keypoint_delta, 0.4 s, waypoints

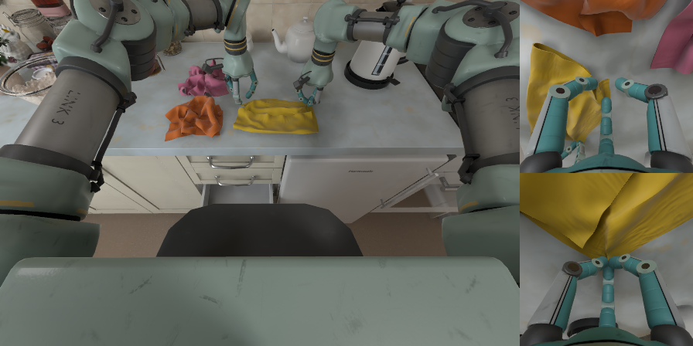R 171 453 543, 0 100 5, -22 -5 97, 1, tips 0 -5 145, 8 7 142, -5 7 146. L -64 433 549, 0 100 0, -78 0 63, 31, tips 0 24 147, 20 -12 147, -20 -12 147. Base. Head 0 60. Camera 1384, 0 87 50, 100 0 0

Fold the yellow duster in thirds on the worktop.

R501500500508503461491499537t500530476i471481473m535475462 L505501499496500497503501507t500500500i500500500m500500500 B500500500
